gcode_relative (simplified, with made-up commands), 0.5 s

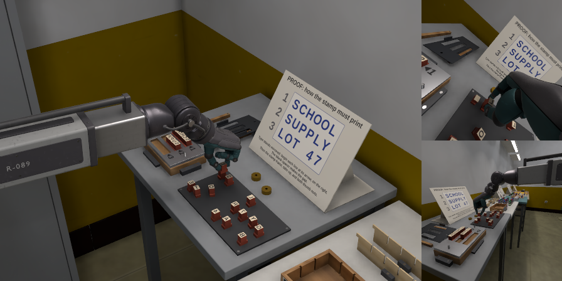R 730 80 67, 0 1 -100, 99 12 0, 0, tips 15 37 120, 16 63 122, 7 32 73, -8 28 65, -17 31 57. Base. Camera 237 -1026 963, 32 76 -56, 91 -41 -4

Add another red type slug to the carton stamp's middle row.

G91 G1 X-29.4 Y97.3 Z15.6 A-0.2 B0.0 C-0.1 S0.0
M100 (thumb) 0.9 0.9 -0.2
M100 (middle) 0.0 0.1 -1.3
M100 (ring) 0.0 -0.1 -1.0
M100 (little) 0.6 0.1 -1.4
